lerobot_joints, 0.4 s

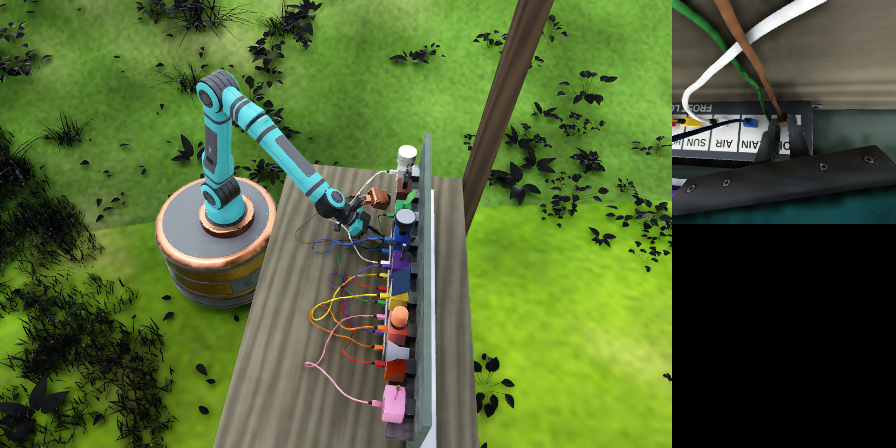R joints 25 8 111 73 20 -99, 818 -279 867, 83 -3 -55, -11 97 -21, 13. Base. Camera 882 -1328 2198, -13 62 -77, 97 23 2
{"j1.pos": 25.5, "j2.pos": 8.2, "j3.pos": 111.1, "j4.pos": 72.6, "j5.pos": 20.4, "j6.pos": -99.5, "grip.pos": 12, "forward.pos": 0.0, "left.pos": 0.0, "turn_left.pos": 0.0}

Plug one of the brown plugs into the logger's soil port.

{"j1.pos": 25.3, "j2.pos": 8.7, "j3.pos": 110.6, "j4.pos": 77.5, "j5.pos": 20.7, "j6.pos": -104.0, "grip.pos": 0, "forward.pos": -0.1, "left.pos": 0.0, "turn_left.pos": 0.0}
